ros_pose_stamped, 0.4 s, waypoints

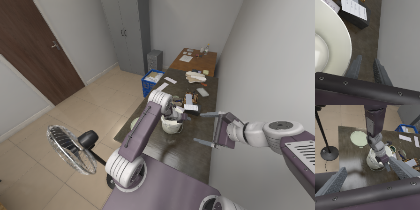R 334 -44 511, 33 60 -73, 91 2 42, 110. L 593 16 213, 57 -51 -65, -6 -82 58, 31. Camera 15 32 940, 62 28 -73, 41 -91 0
right_pose: {position: {x: 0.3343, y: -0.0439, z: 0.5106}, orientation: {x: -0.601, y: -0.710, z: -0.359, w: 0.072}}
right_gripper: {position: 0.1100}
left_pose: {position: {x: 0.5927, y: 0.0157, z: 0.2135}, orientation: {x: 0.907, y: 0.060, z: 0.292, w: 0.298}}
left_gripper: {position: 0.0310}

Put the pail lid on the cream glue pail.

right_pose: {position: {x: 0.3337, y: -0.0434, z: 0.5108}, orientation: {x: -0.601, y: -0.710, z: -0.359, w: 0.071}}
left_pose: {position: {x: 0.5641, y: 0.0901, z: 0.2626}, orientation: {x: 0.918, y: -0.098, z: 0.300, w: 0.241}}
left_gripper: {position: 0.0410}
